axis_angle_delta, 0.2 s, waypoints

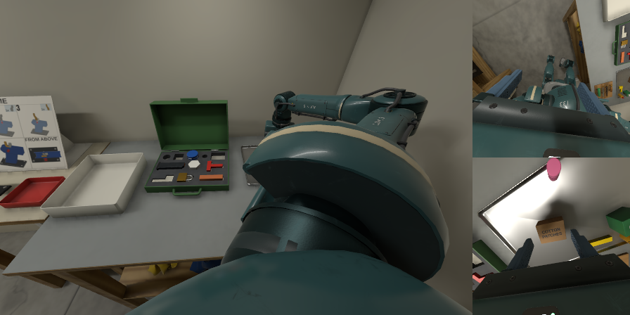R 210 -656 73, 1 0 -100, -94 -35 -1, 74. L 310 169 563, 0 0 -100, 0 -100 0, 110. Base. Head -60 41. Camera 71 -73 519, 38 -66 -65, -87 -50 0

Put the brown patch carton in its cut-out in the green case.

right position: 0.0 0.0 -0.6
left position: 0.0 0.0 0.0
base: 0.0 0.0 0.0
